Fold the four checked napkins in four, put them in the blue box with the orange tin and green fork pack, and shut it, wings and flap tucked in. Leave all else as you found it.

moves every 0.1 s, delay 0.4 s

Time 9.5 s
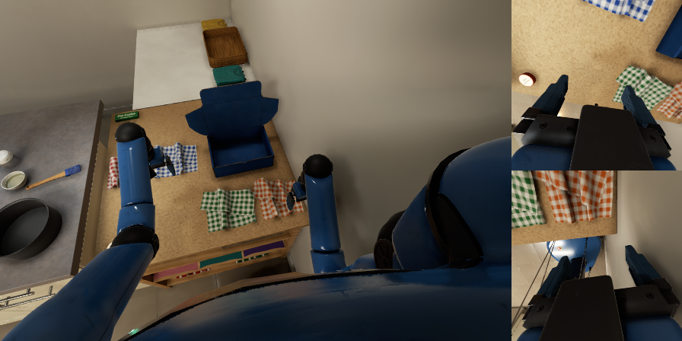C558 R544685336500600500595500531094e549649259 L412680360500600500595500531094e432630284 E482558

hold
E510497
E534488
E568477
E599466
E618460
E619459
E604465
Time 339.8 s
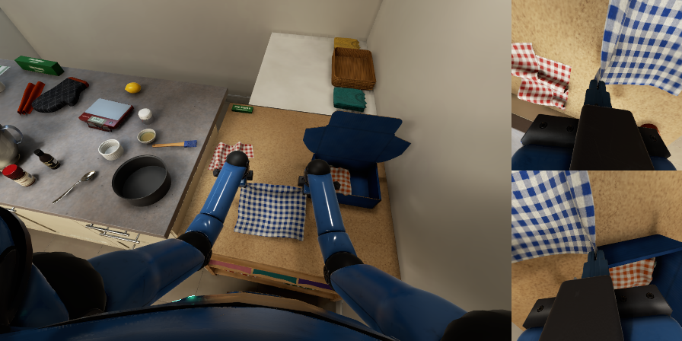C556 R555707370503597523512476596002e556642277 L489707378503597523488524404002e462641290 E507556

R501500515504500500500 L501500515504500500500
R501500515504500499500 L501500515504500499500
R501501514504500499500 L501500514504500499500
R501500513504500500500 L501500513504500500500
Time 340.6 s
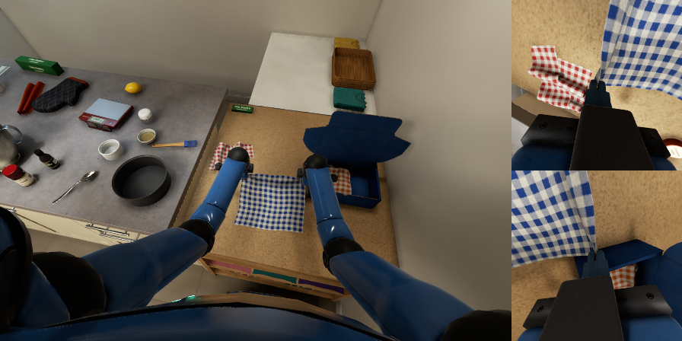C556 R556708383505594534512466593002e555638285 L489708391504594534488535407002e464637297 E507556

L500499500
hold
hold
hold
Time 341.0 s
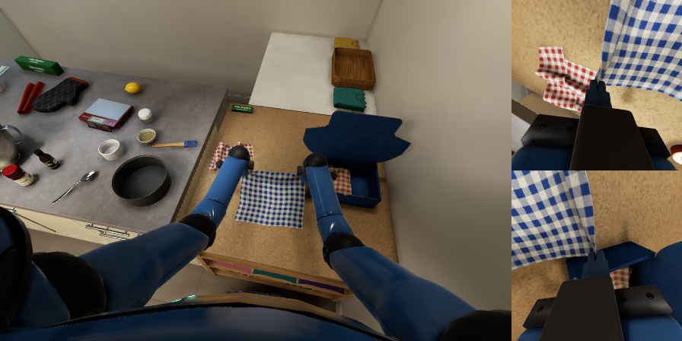C556 R556708386505593537512463592002e555637286 L490709395504593537488537408002e464636298 E507556

R500500498499500500500 L500500497499500500500
R499501495497500500500 L499501494497500500500
R498501490495500500500 L498501491495501500500
R498501487494500501500 L498501487494501500500
R498501484493500501500 L497502484492500500500
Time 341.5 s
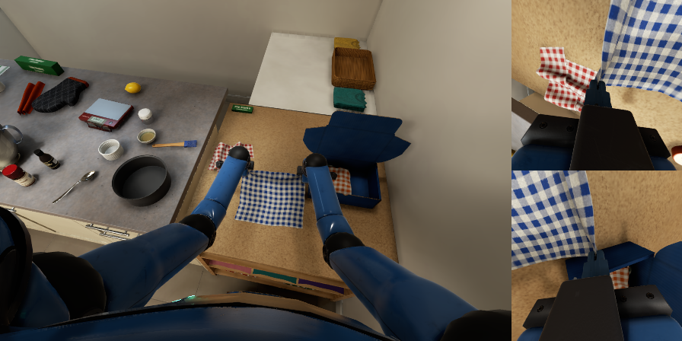C556 R556708386505593536512463592002e555637286 L490708394504593537488537408002e464637298 E507556

R497501482491500501500 L497501483491500501500
R497500482492500501500 L497499483492500501500
R498499483493500501500 L498499482492500501500
R497499482492500501500 L497499482492500501500
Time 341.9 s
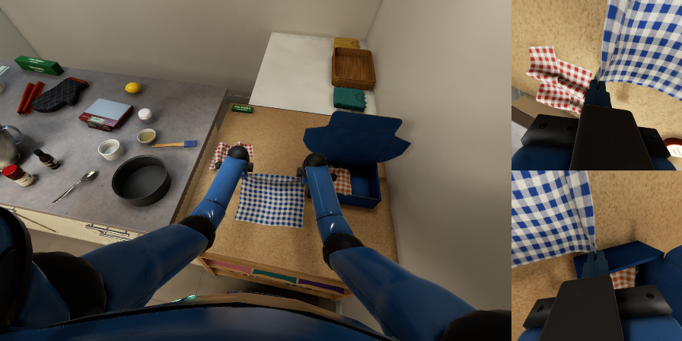C556 R555709381504596528512472595002e555637286 L489709389504596528488528405002e463637298 E507556

R497498482492500501500 L497498482493500501500
R497499482493500501500 L497499482493500501500
R497499482493500501500 L498500482492500501500
R498500482493500501500 L498500482493500501500
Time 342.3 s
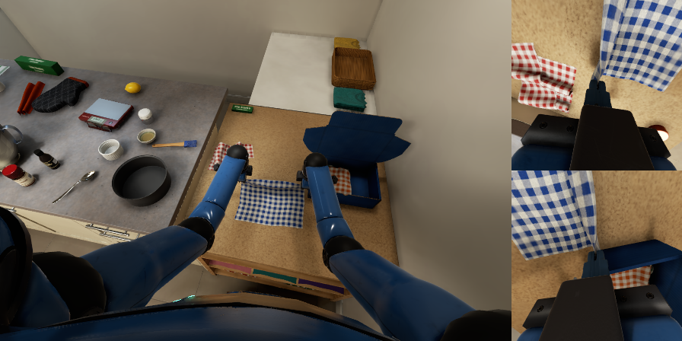C556 R554709373502599516512484598002e555638284 L487709381503599516487516402002e463638296 E507556

R498502483493500501500 L497502482494500501500
R498505483494500501500 L497504483494500501500
R497506483494500501500 L498506483494500501500
R497507483494500501500 L498507483493500501500
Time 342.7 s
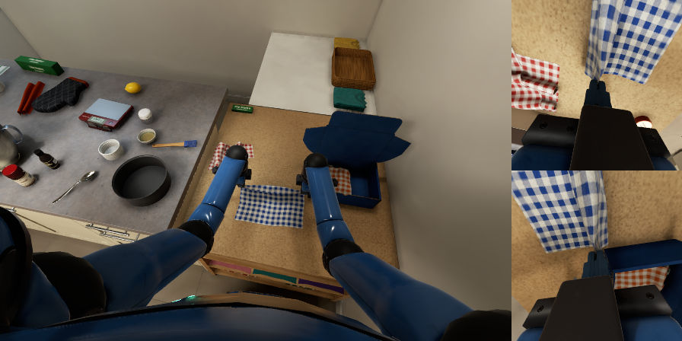C556 R553709365501600506512494599002e555639282 L486709373501600505487505401002e462639294 E507556

R498507484494500500500 L498507484494500500500
R498508485495500500500 L498507486496500500500
R498508487497500501500 L498509487497500501500
R499510487498500501500 L498510487497500501500
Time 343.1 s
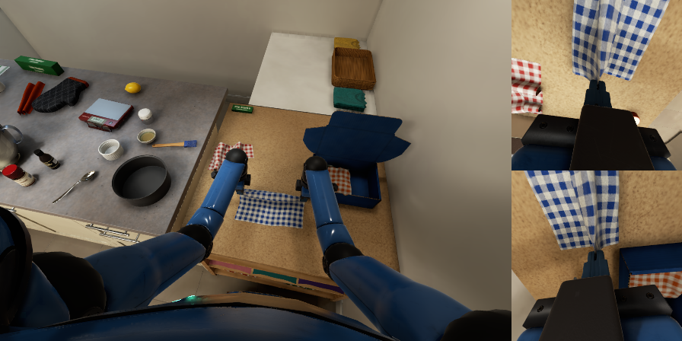C556 R552711357499600496512504599002e555640281 L485711366500600496487496401002e462640293 E507556

R499511488498500500500 L498511487497500500500
R499510489498500500500 L499510489
R499509491498500500500 L499509492499500500500
R499507494 L499507494499500500500
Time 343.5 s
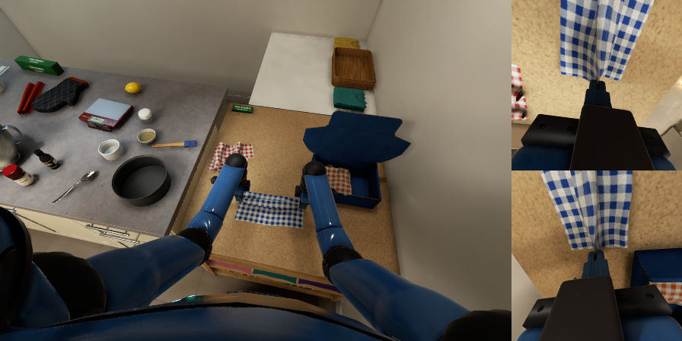C556 R551715351499600491512509599002e555641278 L484715360499600491487490401002e462641290 E507556

R499505496499500500500 L499505496499500500500
hold
hold
hold
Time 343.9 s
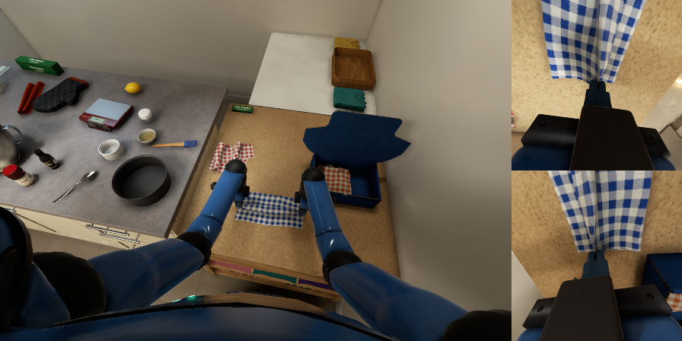C556 R550719347499599488512512599002e555642277 L484719356499599488487488401002e461642289 E507556

hold
R500501500 L500501499
R500503500 L500503499
R501505500 L501505500
R501507500 L501507501
R500508500 L500509500500500501500
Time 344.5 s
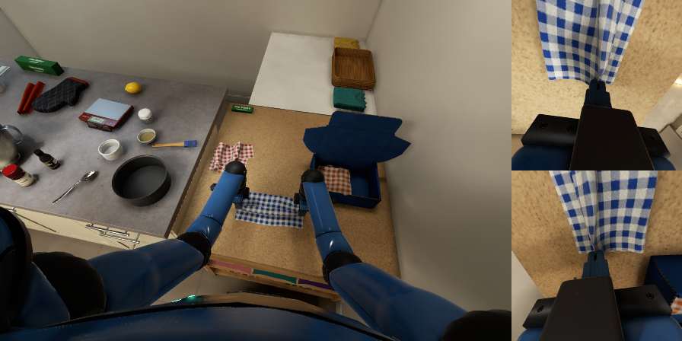C556 R550720347499599488512512598002e555642277 L484720355499599488487488402002e461642289 E507556

R500509500501501500500 L500509500
R500509502502501500500 L501509501502500500500
R500509502503500500500 L500509502503500500500
R500508503504500500500 L500509502504500500500
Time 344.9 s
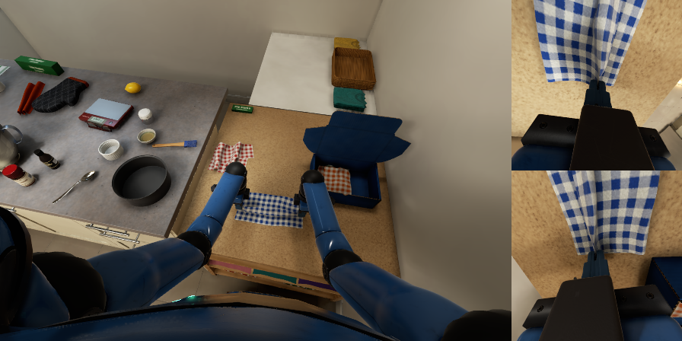C556 R551723347499599488512513598002e555642278 L484723355499599488487488402002e462641290 E507556

R501508503504500499500 L500507504504500499500
R501505502503500499500 L500505502
R500504501502500500500 L500504501501500500500
hold
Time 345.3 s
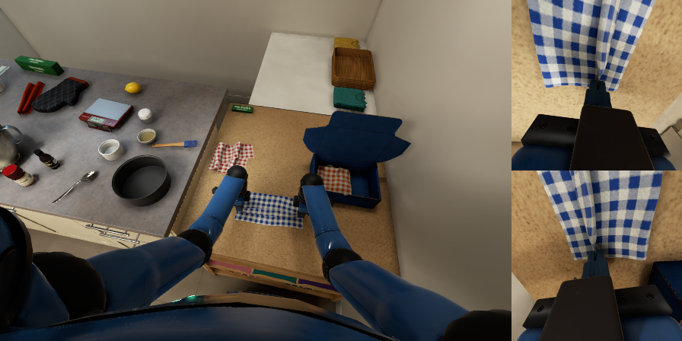C556 R550727348499600491513509599002e555642278 L484727356498600491487491401002e462641290 E507556

L500500500501500500500
L500500500
hold
R500500500500500500510 L500500500500500500510
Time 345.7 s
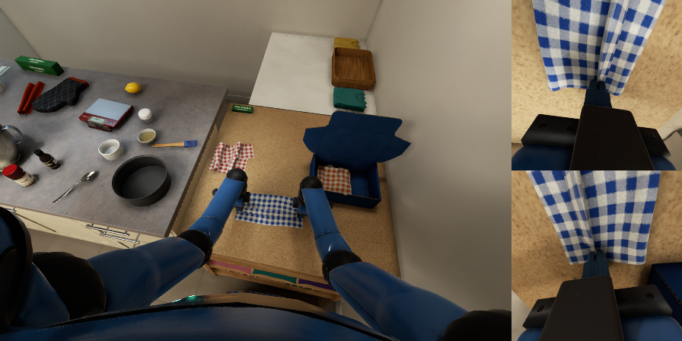C556 R551729349499600495513505599002e555642277 L484729357499600494487494401002e462641290 E507556

hold
hold
hold
hold
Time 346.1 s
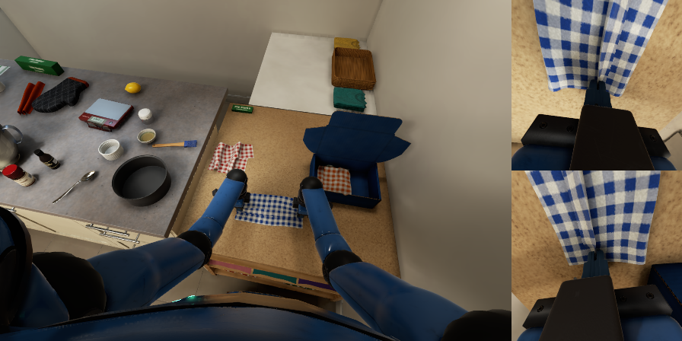C556 R551729349499600495513505599002e555642277 L484729357499600495487495401002e462641290 E507556

hold
hold
hold
hold
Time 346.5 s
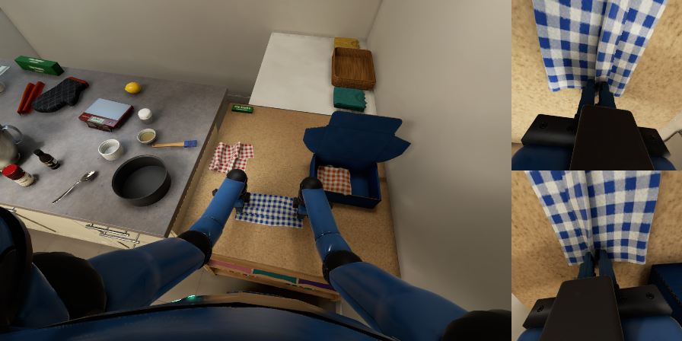C556 R551729349499600495513505599012e555642277 L484730357499600495487495401012e462641289 E507556

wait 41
R500500499500500500510 L500499500500500500510
R500499499
L500499500
hold
hold
hold
hold
hold
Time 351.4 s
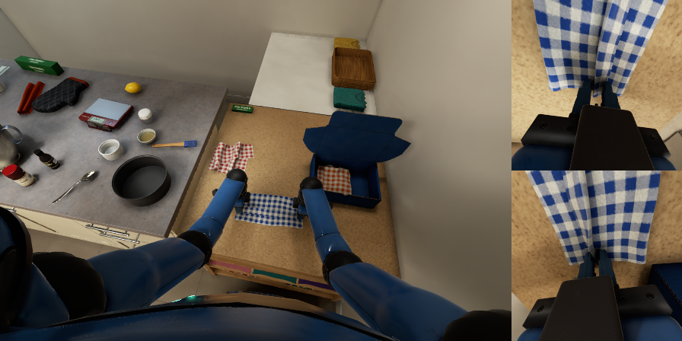C556 R551729349499600495513505599022e555642277 L484729357499600495487495401022e462641289 E507556

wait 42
R500499500500500500508 L500499500500500500508
hold
hold
R500499500
hold
hold
hold
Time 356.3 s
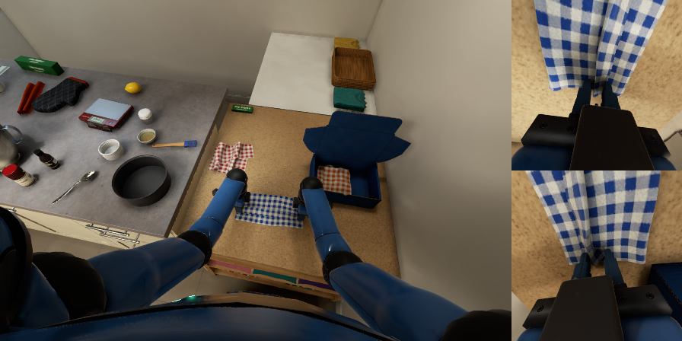C556 R551729349499600495513505599030e555642277 L484729357499600495487495401022e462641289 E507556

hold
hold
hold
hold
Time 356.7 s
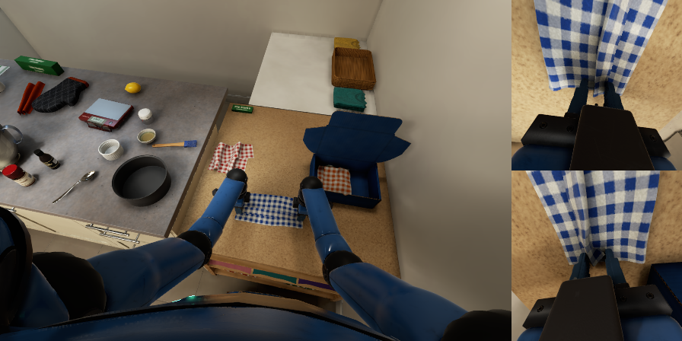C556 R551729349499600495513505599030e555642277 L484729357499600495487495401030e462641289 E507556

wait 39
L500499500
R500499500 L500498500
R500498500 L500497499
R500496500 L500496499
R500493500500500500506 L500494500500500500506
R500488500 L500489501
R500484500500500500514 L500485500500500500514
R500482501 L500482500
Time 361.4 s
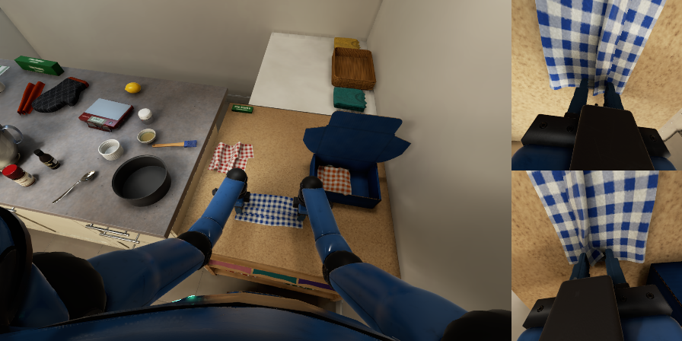C556 R551728349499600495513505599030e555642277 L484728357499600495487495401030e461642289 E507556

R501482501 L500482501
R501486501 L500485501
R500490500 L500490500
L500495500
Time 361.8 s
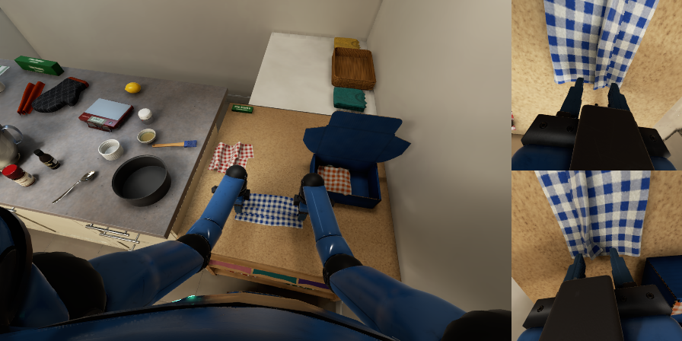C556 R551721349499600495513505599044e555643274 L484722357499600495487495401044e461643287 E507556

R500499500
hold
hold
R499500501500498500500 L501500499500498500500
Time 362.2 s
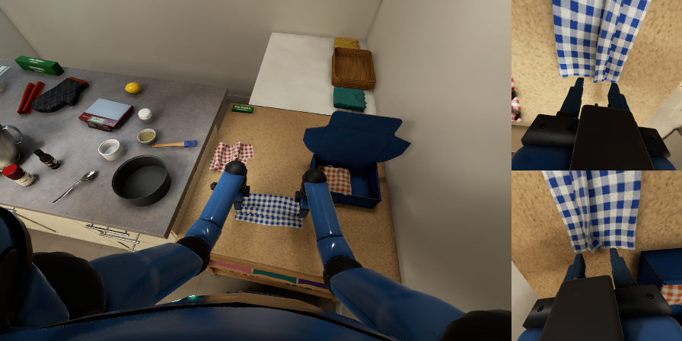C556 R551717349499600495513505599044e555643274 L484717358499600495487495401044e461643286 E507556

R497500502500496499500 L503500499501496500500
R495500503501494499500 L505500497502493499500
R493500504502492500500 L506500496503490499500
R492500505502491500500 L508500495504488499500
R491500506502489500500 L509500495504487498500
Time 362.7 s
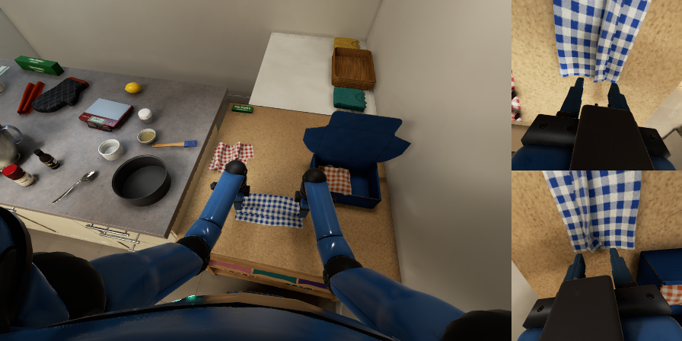C556 R551717350499600495511505599044e555643274 L485717357499600495489495401044e461643286 E507556

R490500507503488499500 L509501494504486498500
R490500507503489499500 L509501495504485498500
R491501507502489500500 L508501495504486498500
R491501507502488500500 L508500495504486498500
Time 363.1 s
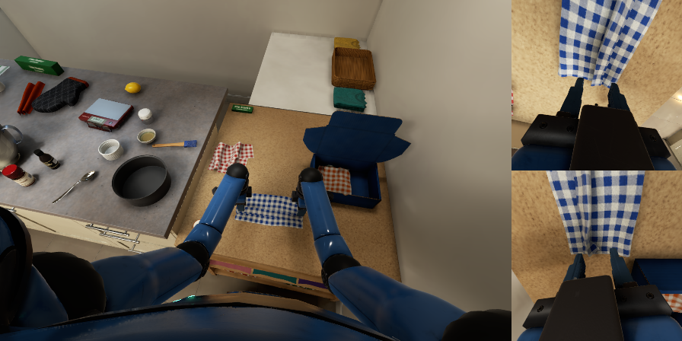C556 R547717352501600497498503600044e554643275 L488717356501600500505500400044e460645281 E507556

R490500507503488499500 L509500494504486499500
R491500506503489499500 L509500495504486499500
R491500506502489500500 L508501495504486498500
R490500507502489500500 L508501495504486498500
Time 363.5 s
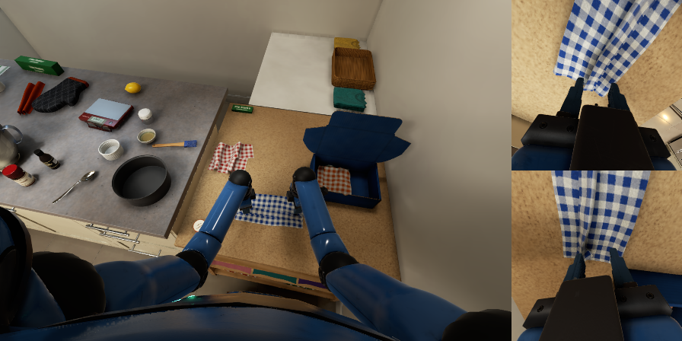C556 R543718355501600501480499598044e552642277 L491718354503600507527506404044e459646276 E507556

R491500507503490500500 L508500495504487498500
R493501505502491500500 L507500496503489499500
R495501503501493500500 L504500497502492499500
R497500502501496500500 L503500498501495499500
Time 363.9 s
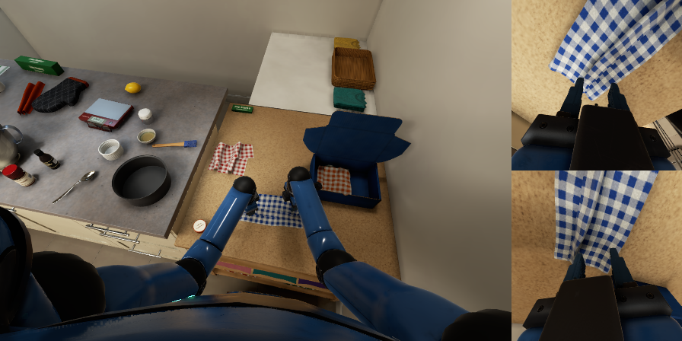C556 R539718358502600505463496593044e550641278 L495718351503599514548511413044e459647272 E507556

R498499501
hold
hold
hold
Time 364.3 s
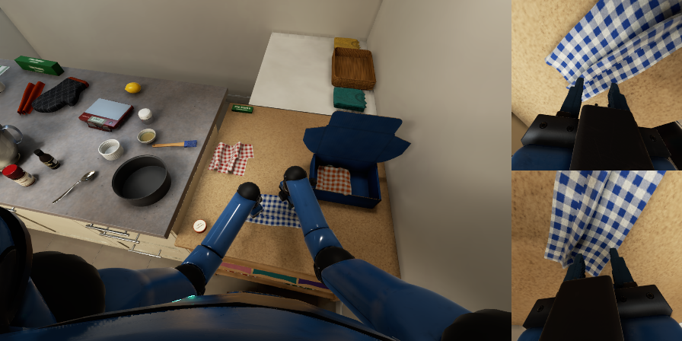C556 R536718360501600508452493588044e550641279 L498718350503598518561513422044e459648269 E507556

hold
R499500500 L499499500 B500499500
R497500500 L497499501 B500497500
R495500501 L495500501 B500495500
R494500501 L494500500 B500494500
R493500501 L493500500 B499493500
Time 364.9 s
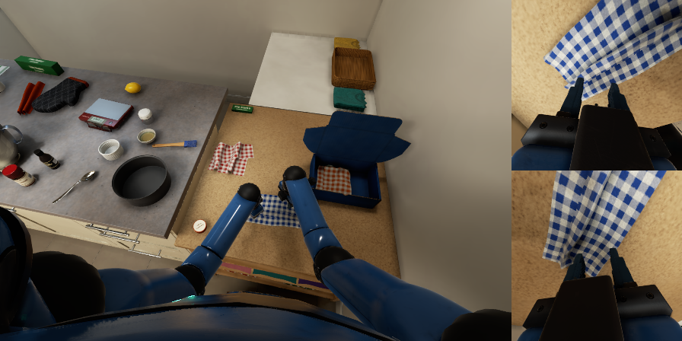C556 R536718360501600508452493587044e550641279 L498718350502598518561513422044e459648269 E507556

R492499501 L492500501 B499491500
R490499501 L490500501 B500490500
R489499502 L489499502 B500489500
R488500503 L488500503 B499488500
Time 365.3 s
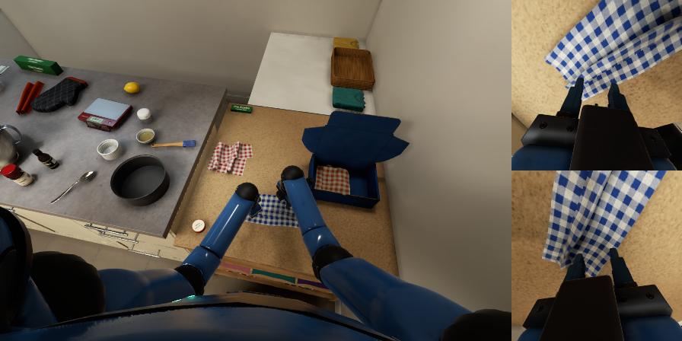C556 R533718361501600508452493587044e549640280 L496718350503598518561513422044e458648269 E507556

R487500502 L487500503 B499486500
R486499502 L486499502 B500486500
R486500502 L486499502 B500485500
R485500502 L485500502 B499485500
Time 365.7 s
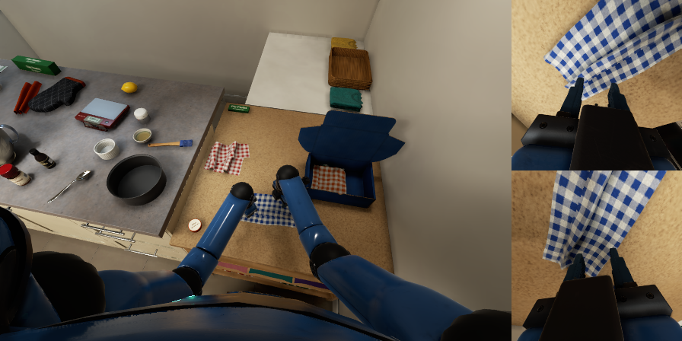C556 R529718362501600508452493587044e547639282 L491718351503598518561513422044e457648268 E507556

R484500502 L484500502 B499484500
R484499503 L484500502 B499484500
R484499502 L484500502 B499484500
R484499502 L484499503 B499484500
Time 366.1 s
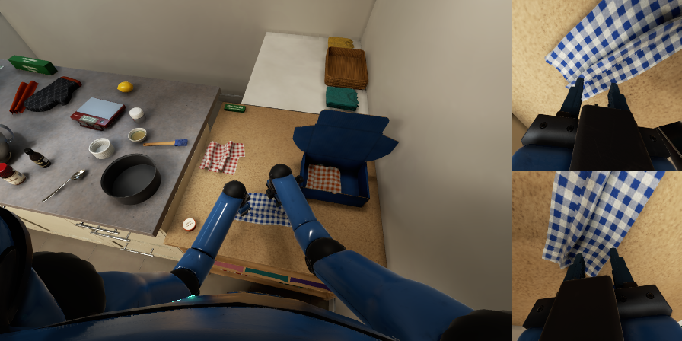C556 R522718363501600508452493587044e544637284 L485718352503598518561513422044e456649267 E507556

R485500503 L484499503 B499484500
R485500503 L485500503 B499484500
R485500502 L485500502 B500485500
R485499502 L485500502 B500485499
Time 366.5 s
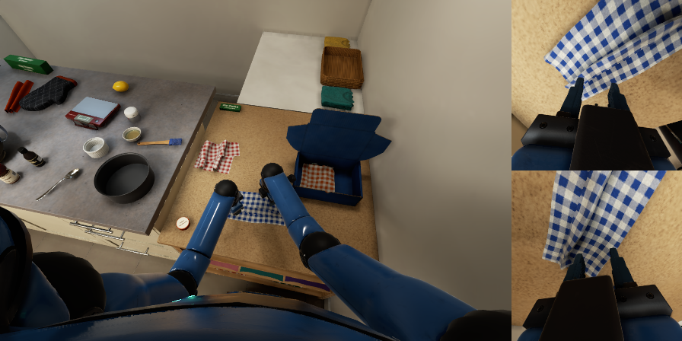C556 R515718364501600508452493587044e540634287 L477718353503598518561513422044e454649266 E507556

R486499503 L486500502 B499486499
R487500503 L487500502 B499487500
R488500501 L488499502 B499488500
R488499501 L489500502 B500489500
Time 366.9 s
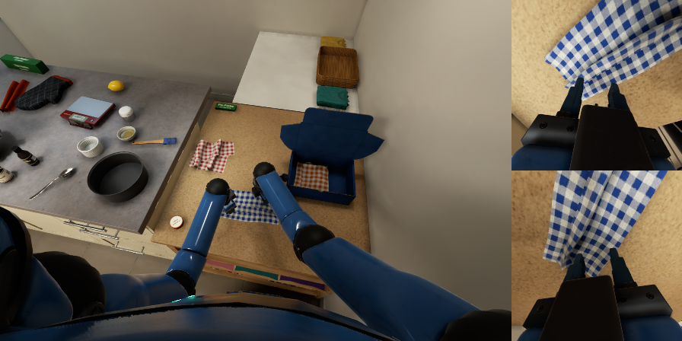C556 R508718365501600508452493587044e536631291 L470718354503598518561513422044e453649266 E507556

R490499501 L490500501 B500490500
R491499502 L491500501 B500491500
R493500501 L493500502 B499492500
R494500501 L494500501 B499494500
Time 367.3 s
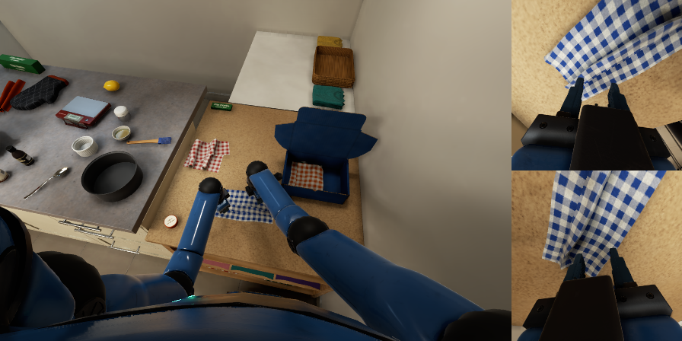C556 R503718366501600508452493587044e532627294 L465718355503598518561513422044e452649266 E507556

R496499501 L496499500 B500496500
R497499500 L497499500 B500497500
R498500500
L499500500
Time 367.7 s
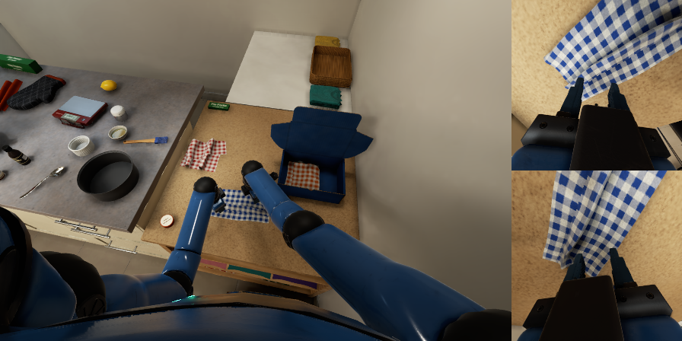C556 R499718366501600508452493587044e529624297 L461718356503598518561513422044e451649266 E507556

hold
hold
hold
hold
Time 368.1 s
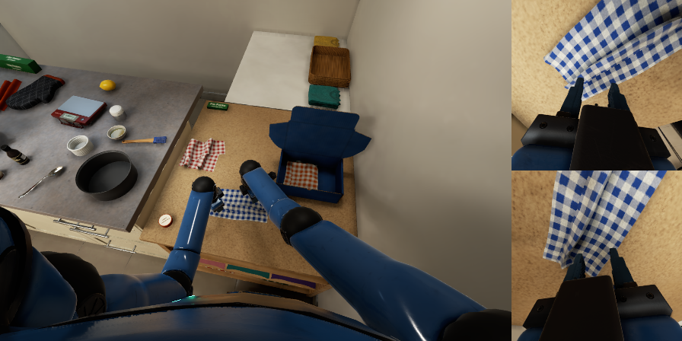C556 R498718367501600508452493587044e529624297 L460718356503598518561513422044e451649266 E507556

R500499500e501505498 L500499500
Re502510495
Re503513494 Le500507499
Re503515494 Le500509499
Re503517494 Le500511499
Re503519494 Le500513499
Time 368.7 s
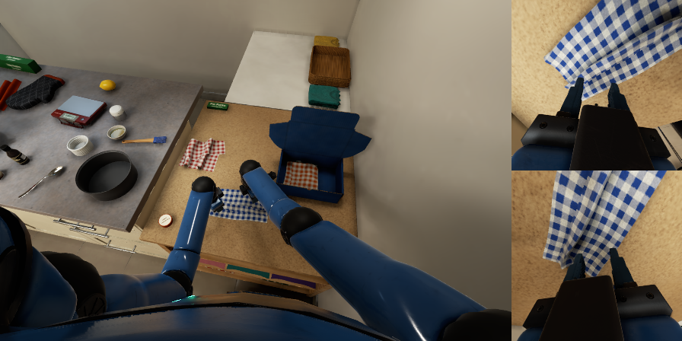C556 R498717367501600508452493587044e529625297 L460717356503598518561513422044e451649266 E507556

Re503521493 Le500515499
Re503522494 Le500516499
R500499500e503522495 L500499500e500517500
Re502523495 Le500519500
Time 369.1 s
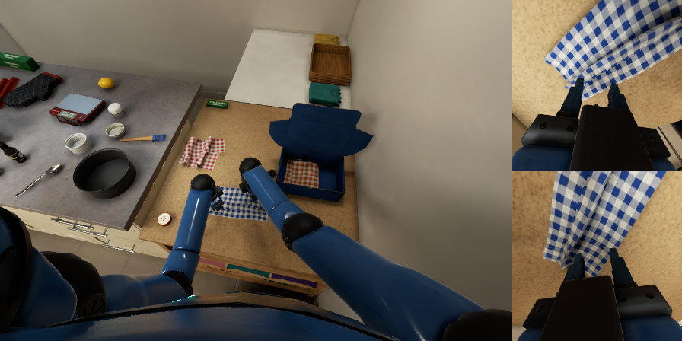C556 R498713367501600508452493587044e531628294 L460713356503598518561513422044e451650266 E507556

Re502524496 Le500520501
Re502523497 Le500520502
Re501522498 Le500520502
Re501522498 Le500520503
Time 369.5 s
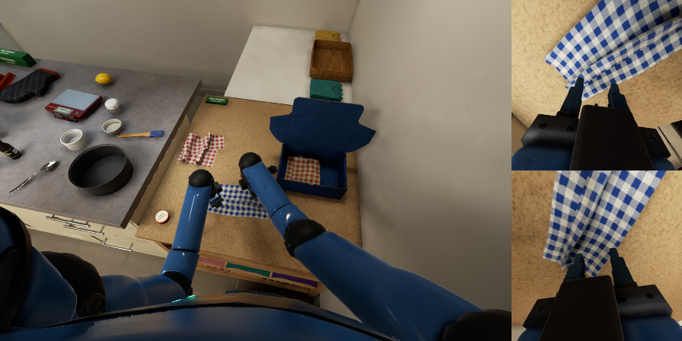C556 R498705367501600508452493587044e532631291 L460705356503598518561513422044e451650266 E507556

Re500521499 Le500520503
Re500520500 Le500520504
Re500520500 Le500520504
Re500520501 Le501519505
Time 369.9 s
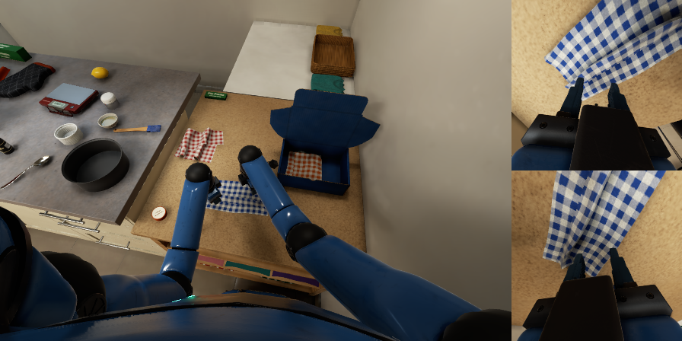C556 R498696367501600509452493587044e532632290 L460696356503598518561513422044e451650266 E507556

Re499519501 Le501519505
Re499518502 Le501519506
Re499518502 Le501519506
Re499518502 Le501519507
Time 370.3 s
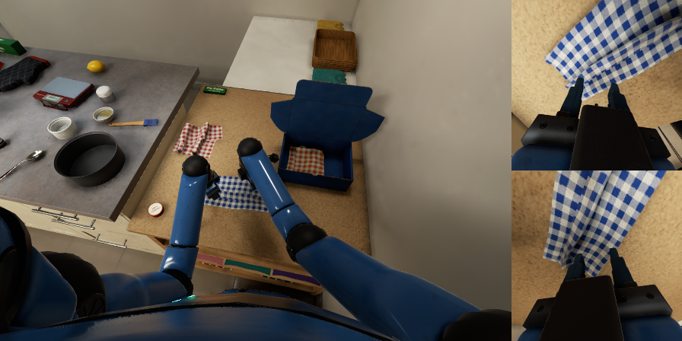C556 R498687367501600508452493587044e533632290 L460687356503598518561513422044e451650268 E507556

Re499518502 L500500499e501518507
Re499515502 Le501516506
Re499511502 Le501512506
R500501500e499509502 L500500501e501509505
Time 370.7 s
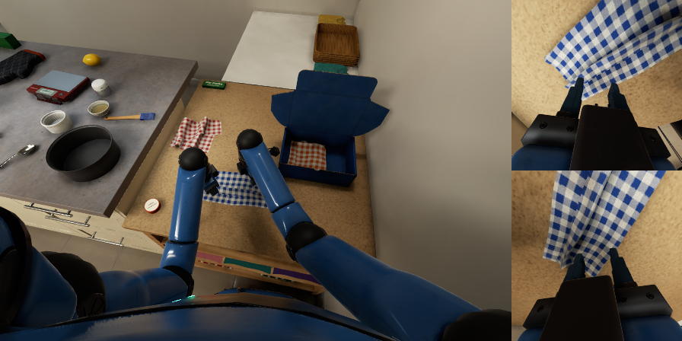C556 R498678367501600509452493587044e532631291 L460678356503598518561513422044e452649271 E507556

Re499507501 L500501500e500508504
Le500506503
hold
hold
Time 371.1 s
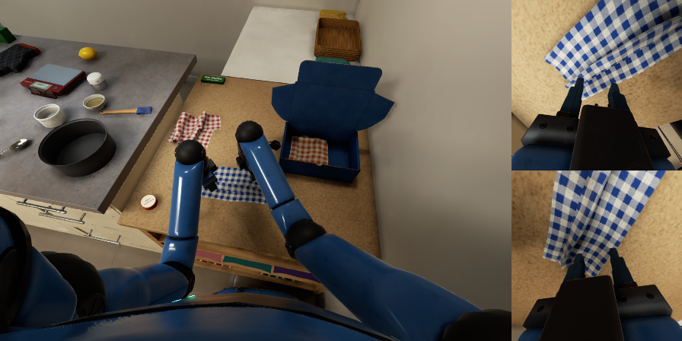C556 R498671367501600508452493587044e532630292 L460671356503598518561513422044e452648274 E507556

hold
hold
R499501500500498500500 L502501499500499500500
R498501501499496500500 L503501498500497499500
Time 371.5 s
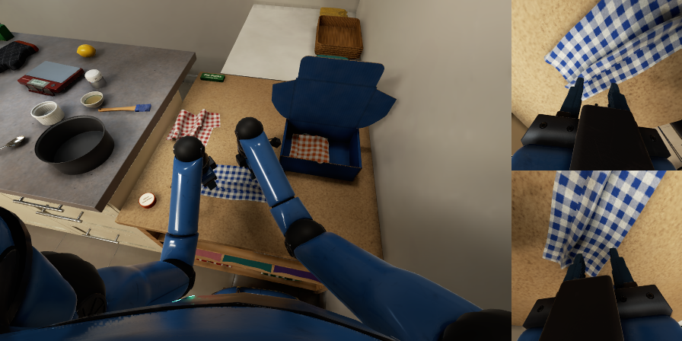C556 R498669367501600508452493587044e532629292 L460669356503598518561513422044e452647274 E507556

R496501502499493500500 L505501498500494499500
R494501504499490500500 L506501497499492499500
R492501504499488500500 L508501496499490498500
R491501505499486500500 L509502495499489498500
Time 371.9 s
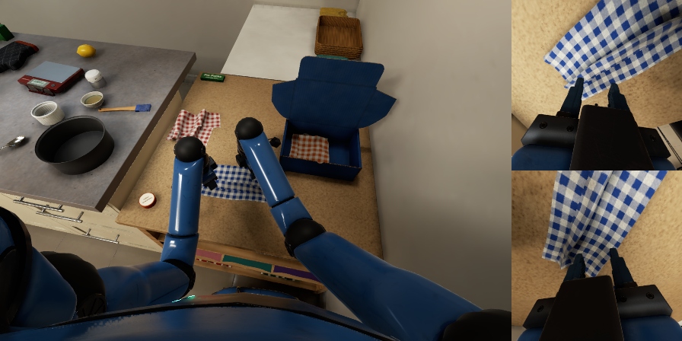C556 R498669367501600508449494586044e531629292 L461669356503598518563512423044e452647274 E507556

R491502505498486500500 L510502495499488498500
R491501505498486500500 L510501495499488498500
R491501506498486500500 L510501495500489498500
R492502505498486500500 L509502495500489498500
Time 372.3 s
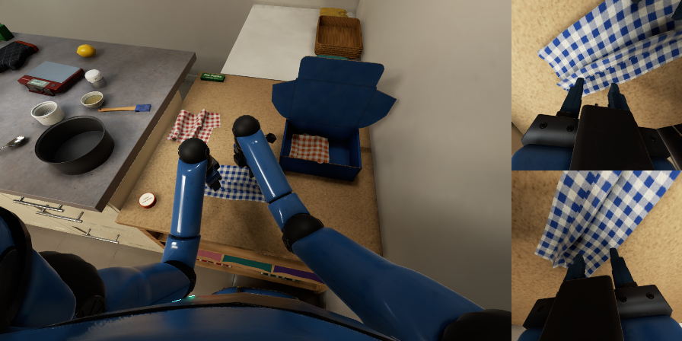C556 R494670369500600506434495575044e529626295 L464670354502598517574510433044e453648273 E507556

R492501505499485500500 L509501496499488498500
R491501505499485500500 L510501496499488498500
R491501505498486500500 L510502495499489498500
R491501506498486500500 L509502495499489497500
